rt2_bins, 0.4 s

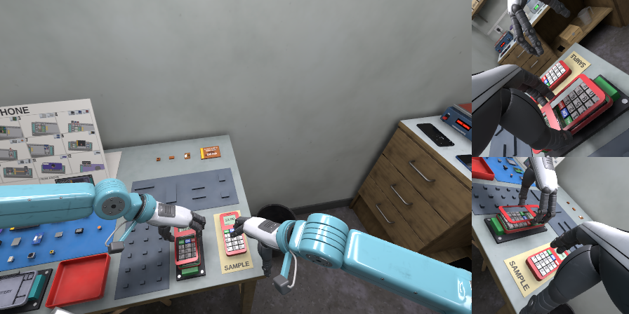R 348 51 908, -11 14 -98, 57 82 6, 96, tips 15 -12 123, 21 106 124, 4 106 125. L 357 230 875, 5 -7 -100, -45 89 -8, 53, tips 16 -13 124, 21 -80 125, 4 -81 125. Base. Camera 119 22 1455, 68 19 -71, 27 -96 0

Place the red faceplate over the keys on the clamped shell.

0 128 128 128 128 128 128 0 128 128 128 128 128 128 128 128 128 126 125 125 127 127 128 153 128 128 128 128 128 128 128 128 128 128 128 128
